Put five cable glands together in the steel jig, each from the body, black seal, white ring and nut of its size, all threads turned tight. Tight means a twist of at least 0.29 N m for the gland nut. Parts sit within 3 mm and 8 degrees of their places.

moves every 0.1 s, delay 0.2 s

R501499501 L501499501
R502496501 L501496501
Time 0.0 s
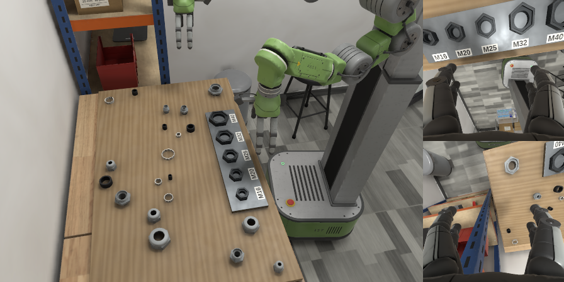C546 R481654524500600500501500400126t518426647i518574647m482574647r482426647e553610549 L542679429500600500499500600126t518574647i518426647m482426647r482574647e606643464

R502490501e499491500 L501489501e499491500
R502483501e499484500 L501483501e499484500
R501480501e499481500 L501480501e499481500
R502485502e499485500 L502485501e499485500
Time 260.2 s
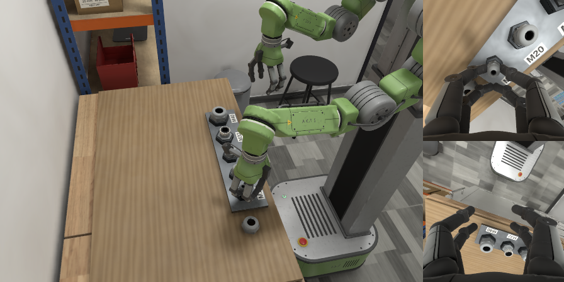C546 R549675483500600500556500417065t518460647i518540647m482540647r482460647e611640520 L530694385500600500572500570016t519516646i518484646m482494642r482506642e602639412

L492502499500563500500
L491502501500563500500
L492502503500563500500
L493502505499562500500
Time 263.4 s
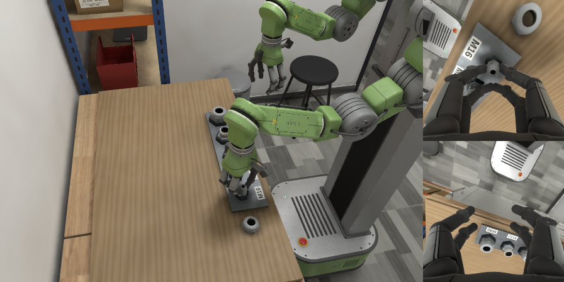C546 R549675483500600500556500417065t518460647i518540647m482540647r482460647e611640520 L523694391500600500427500431015t521514645i518483645m482495642r482505642e595649413

L503505501501513500500i502545471
L503505501501510500500i502545471
L502505501501507500500i502545471
L502505500501505500500i502545471
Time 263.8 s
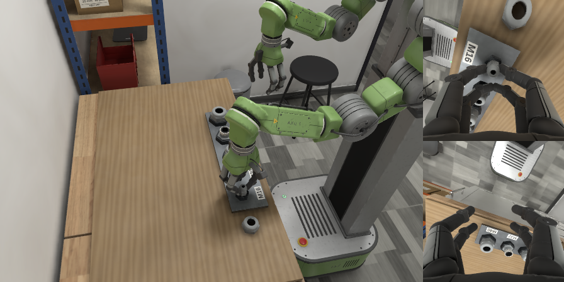C546 R549675483500600500556500417065t518460647i518540647m482540647r482460647e611640520 L524694392500600499416500446015t520514645i518483645m482495642r482505642e596650413

L502505500500504500500i502545471
L500500500500500500500i502545471
Li502545471
Li502545471
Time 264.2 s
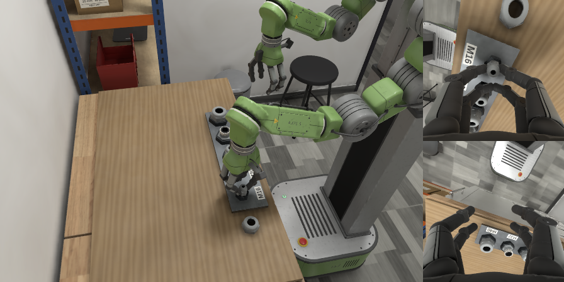C546 R549675483500600500556500417065t518460647i518540647m482540647r482460647e611640520 L524694392500600499413500450015t520515645i518484645m482495642r482505642e596650413

Li502545471
Li502545470
Li503545471
L501501500500503500500i503545471
L501501500500505500500i503545470
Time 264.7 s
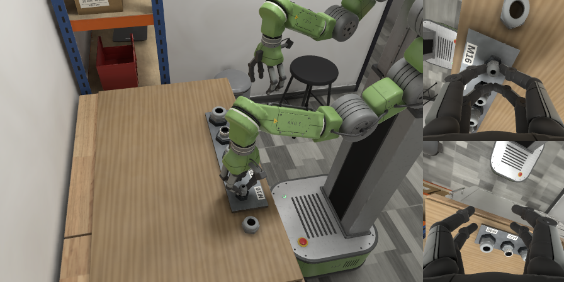C546 R549675483500600500556500417065t518460647i518540647m482540647r482460647e611640520 L524694392501600499414500448015t520514645i518483645m482495642r482505642e596650413

L501501501500508500500i503545470
L502502501500512501500i503545470
L502502501500513501500i503545470
L502502500501513500500i503545470
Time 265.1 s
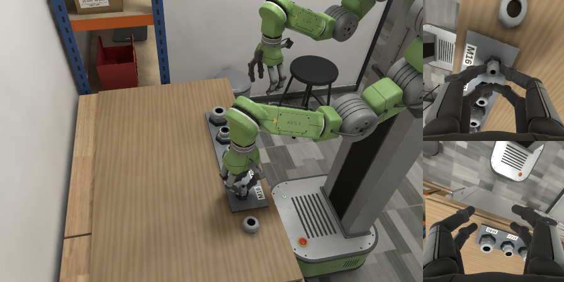C546 R549675483500600500556500417065t518460647i518540647m482540647r482460647e611640520 L524694392501600499411500454015t520514645i518483645m482495642r482505642e596650413

L502503500501510500500i503545470
Li503545470
Li503545470
Li503545470
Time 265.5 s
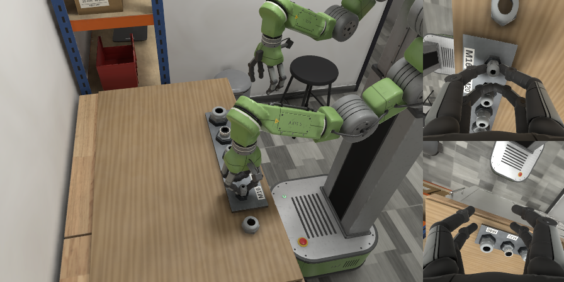C546 R549675483500600500556500417065t518460647i518540647m482540647r482460647e611640520 L525694392500600499406500466015t520515645i518483645m482495642r482505642e596651413

Lt498470483i502543472m500530479r500470479
L501502500t499485494i502524490m500516492r500484492
Lt501500500i500501500m500501500r500499500
L500501500t500501500i500499500m500499500r500501500
L501500500t500501500i500499500m500499500
L501499500t499502500i500499500m500499499r500501499
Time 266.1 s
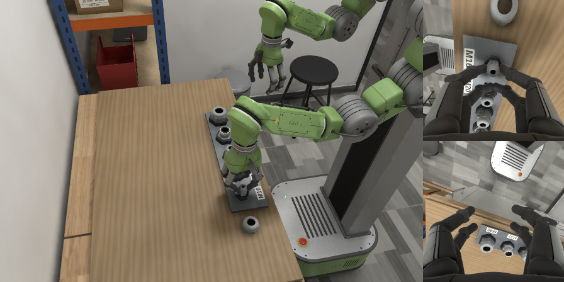C546 R549675483500600500556500417065t518460647i518540647m482540647r482460647e611640520 L525694392500600499406500466017t520515646i518482646m482494642r482505642e596651413

L501497500t500503500i500499500m500498500r500502500
L501494500t500503500i500498500r500502500
L501491500t500501500m500498500
L501486500500499500500
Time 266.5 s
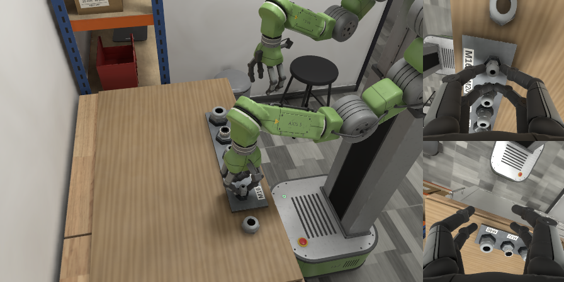C546 R549675483500600500556500417065t518460647i518540647m482540647r482460647e611640520 L525694392500600500406500467023t520518646i518479646m482492642r482508642e596651413

L501480500500497500500t499499500i500501500m500495501r500505501
L500481497500491500500t499506501i500495500m500487503r500513503
L499488495500483500500t499512501i500489501m500480504r500520504
L498495492500473500500t499513501i500489500m500482503r500519503
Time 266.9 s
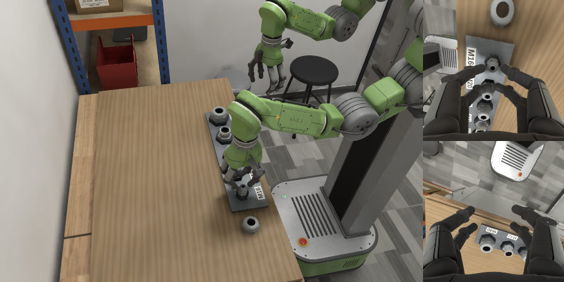C546 R549675483500600500556500417065t518460647i518540647m482540647r482460647e611640520 L525688392500600500406500466025t520519646i518478646m482490642r482510643e596648413

L498498488500465500500m500488501
L498499485500459500500m500494500
L499499484500457500500i500499500m500497500r500503500
L500499484500457500500
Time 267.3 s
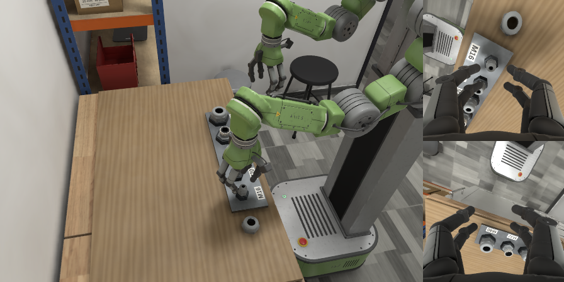C546 R549675483500600500556500417065t518460647i518540647m482540647r482460647e611640520 L524685389500600500424500435048t518532647i518468647m482470646r482530646e594644411

L501499483500457500500
L502500483500457500500
L503500483499457500500
L504499483499457500500
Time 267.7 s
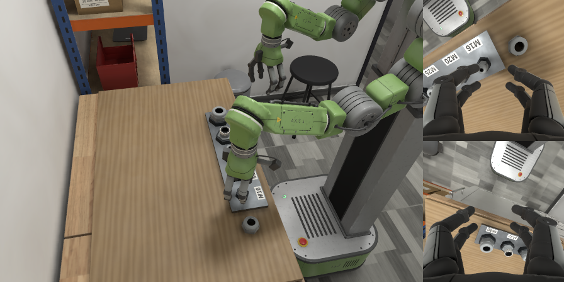C546 R549675483500600500556500417065t518460647i518540647m482540647r482460647e611640520 L523685382500600500476500403050t518533647i518467646m482468646r482532646e593640409

L505499484500456500500
L506499484500456500500
L506499484499457500500
L507499484499457500500
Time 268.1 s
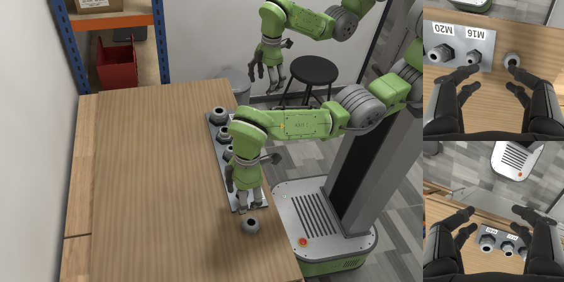C546 R549675483500600500556500417065t518460647i518540647m482540647r482460647e611640520 L525685374501600500538500407050t518533647i518467646m482468646r482532646e593637406

L508499485499456501500
L509499486500456501500
L509499488500457500500
L509500489500458500500
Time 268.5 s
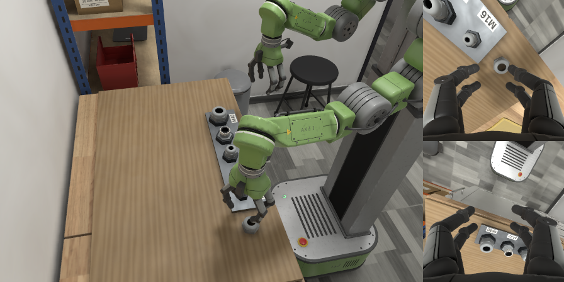C546 R549675483500600500556500417065t518460647i518540647m482540647r482460647e611640520 L527685367500600500585500447050t518533647i518467646m482468646r482533646e595633404

L509502490499460500500
L508506492500466500500
L507512495500474500500
L504516498500483500500
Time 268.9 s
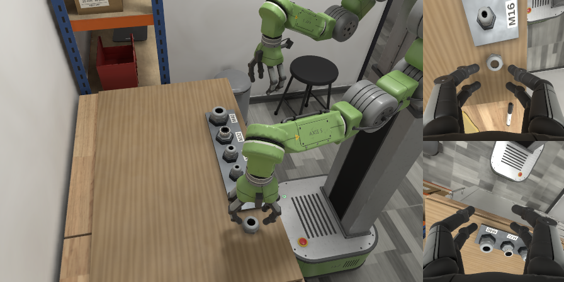C546 R549675483500600500556500417065t518460647i518540647m482540647r482460647e611640520 L531686363500600500600500505050t518533647i518467646m482468646r482533646e596631403

L503517499499492500500
L501512500
L501508501500500500500
hold
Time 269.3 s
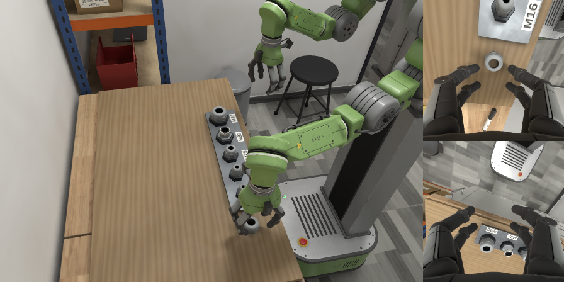C546 R549675483500600500556500417065t518460647i518540647m482540647r482460647e611640520 L533692361500600500595500532050t518533647i518467646m482468646r482533646e597632402

hold
hold
L501502501
L501505501500499500500
